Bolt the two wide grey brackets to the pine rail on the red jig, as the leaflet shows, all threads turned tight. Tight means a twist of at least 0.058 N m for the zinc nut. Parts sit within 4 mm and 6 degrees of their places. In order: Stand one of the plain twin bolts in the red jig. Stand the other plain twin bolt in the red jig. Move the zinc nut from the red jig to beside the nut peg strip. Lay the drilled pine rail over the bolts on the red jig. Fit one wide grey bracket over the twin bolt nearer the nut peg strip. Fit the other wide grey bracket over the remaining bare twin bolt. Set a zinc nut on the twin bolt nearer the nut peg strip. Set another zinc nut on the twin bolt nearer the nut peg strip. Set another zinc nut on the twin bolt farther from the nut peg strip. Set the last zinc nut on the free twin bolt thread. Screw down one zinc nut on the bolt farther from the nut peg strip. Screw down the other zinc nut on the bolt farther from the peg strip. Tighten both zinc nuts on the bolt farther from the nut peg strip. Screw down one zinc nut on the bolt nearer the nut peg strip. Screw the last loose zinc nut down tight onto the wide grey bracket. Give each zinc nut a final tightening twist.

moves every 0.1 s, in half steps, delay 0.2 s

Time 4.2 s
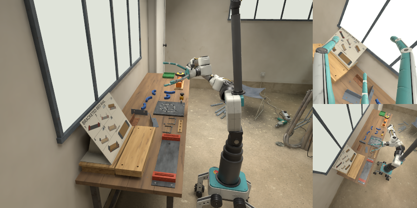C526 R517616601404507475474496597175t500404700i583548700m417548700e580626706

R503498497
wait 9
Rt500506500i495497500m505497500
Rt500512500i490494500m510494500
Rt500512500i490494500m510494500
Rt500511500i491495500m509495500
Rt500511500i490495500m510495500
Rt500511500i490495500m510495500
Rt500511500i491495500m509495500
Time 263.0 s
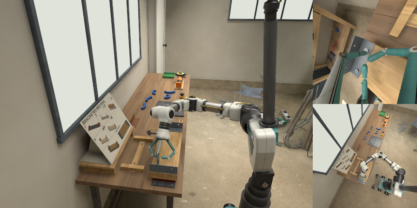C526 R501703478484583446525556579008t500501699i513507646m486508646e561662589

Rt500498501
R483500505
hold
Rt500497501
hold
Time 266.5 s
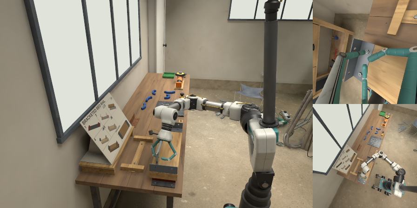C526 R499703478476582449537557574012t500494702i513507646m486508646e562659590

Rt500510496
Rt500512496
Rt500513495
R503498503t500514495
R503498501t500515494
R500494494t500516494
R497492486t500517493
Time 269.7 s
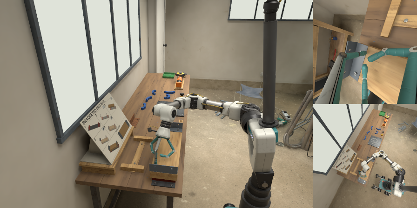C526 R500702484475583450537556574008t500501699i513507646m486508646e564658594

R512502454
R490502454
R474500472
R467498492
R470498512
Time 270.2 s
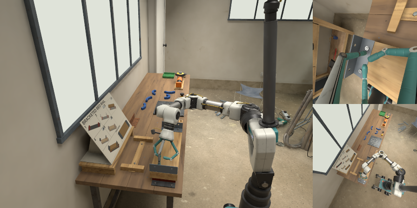C526 R501702477475583450537556574008t500500700i513507646m486508646e561658590

R476498525
R490500534t500502499
R506502536t500503499
R525500529t500503499
R539496517t500503499
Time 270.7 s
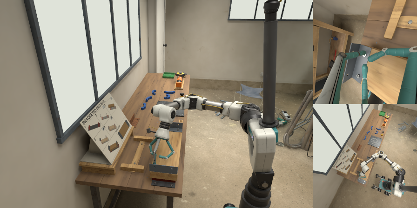C526 R497702482475583450537556574009t500498700i513507646m486508646e562658591

R541494490t500501500
R535496469t500499500
R521498468
hold
R504498494
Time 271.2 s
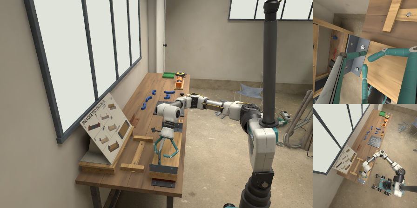C526 R504702480475583450537556574008t500500700i513507646m486508646e564658593

hold
hold
R496500495500484500500
R491502493500466500500
R486504493500454500500
R484502493498454501500
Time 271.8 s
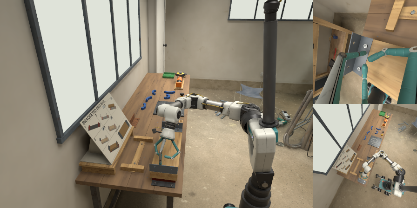C526 R504702480476583449535556575008t500500700i513507646m486508646e564658593

R481502497498468501500
R478504500
R475502502
R475500502
R477500501
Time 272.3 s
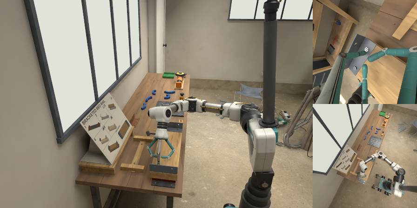C526 R501703479491582444514557581008t500500700i513507646m486508646e561663588

hold
R479500502501502502500
Rt500499501
hold
hold
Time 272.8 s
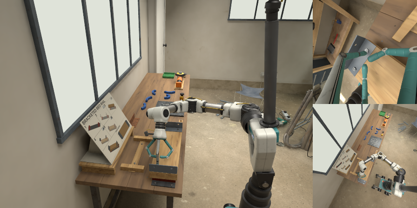C526 R500703478493582444513557581008t500501699i513507646m486508646e559663586

Rt500498501
hold
R481502501
R480502499
R481502497t500497501
R481502497
R481502497t500496502
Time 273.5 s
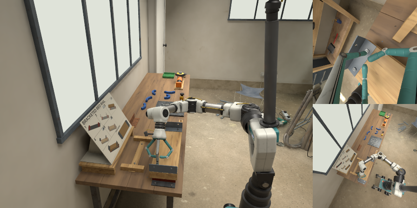C526 R500703478493582444512557581009t500502699i513507646m486508646e559663586

R481502497
R481502495t500495502
R481502495t500494503
R480502493t500493503
R483500494
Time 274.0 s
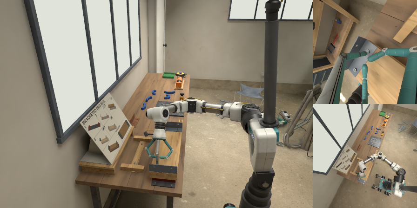C526 R499703477493582444513557581008t500500700i513507646m486508646e558663585

R501494491
R505490491t500502499
R503484492t500503499
R505480496t500504498
R517480500
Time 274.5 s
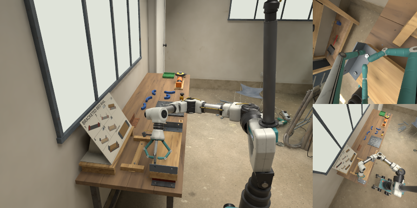C526 R497703476491582444513557581010t500497701i513507646m486508646e558663584

R531488503
R529494503
hold
hold
hold
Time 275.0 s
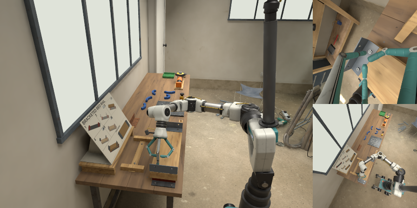C526 R501700477491582444513557581008t500500700i513507646m486508646e559661586

R507510501
R509518505502500499500
R501520508
R489512509
R480504508
R477500507e497496497
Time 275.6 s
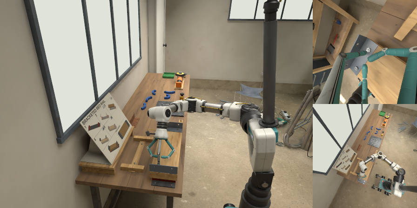C526 R501703478491583444513556582008t500500700i513507646m486508646e560663587

R478500504501502502500
R478500504
Rt500502500
hold
Rt500503499
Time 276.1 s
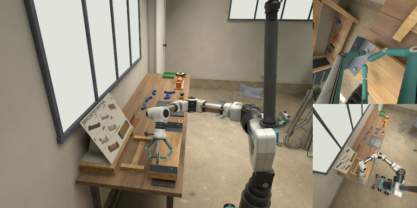C526 R500703478492583444513556582009t500498700i513507646m486508646e559662586

hold
Rt500504499
R483500505t500504499
R482500503
R479500502t500504498
R479502502
R479502502
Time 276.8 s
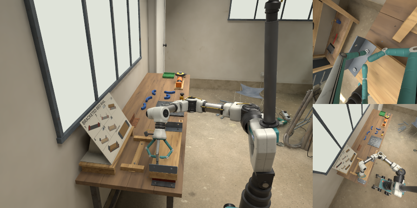C526 R500703478492583444513556582008t500500700i513507646m486508646e559662586

R481502501
R481502501
R478502500
R478502500t500501500
R480502499
